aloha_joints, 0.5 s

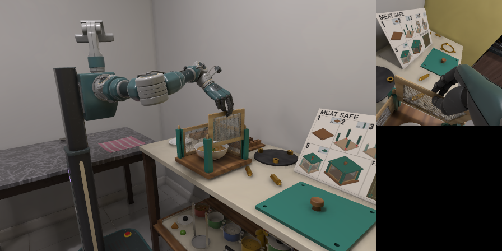R joints 125 88 -116 116 52 -102 116, 451 -488 274, 28 -5 -96, 0 -100 5, 1, tips 15 37 124, 24 53 125, 6 52 125, -10 43 56, -22 41 51. Torso joints 699. Base. Camera -255 -1238 476, 54 81 -24, 82 -56 -5
[2.187, 1.528, -2.032, 2.027, 0.903, -1.773, 2.031, 0.01, 0.015, 0.037, 0.124, 0.024, 0.053, 0.125, 0.006, 0.052, 0.125, -0.010, 0.043, 0.056, -0.022, 0.041, 0.051, 0.699, 0.000, 0.000, 0.000]

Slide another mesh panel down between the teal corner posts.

[2.007, 1.538, -2.114, 2.039, 0.795, -1.604, 2.190, 0.00, 0.017, 0.052, 0.118, 0.022, 0.045, 0.122, 0.005, 0.043, 0.120, -0.010, 0.043, 0.056, -0.021, 0.041, 0.052, 0.699, 0.000, 0.000, 0.000]
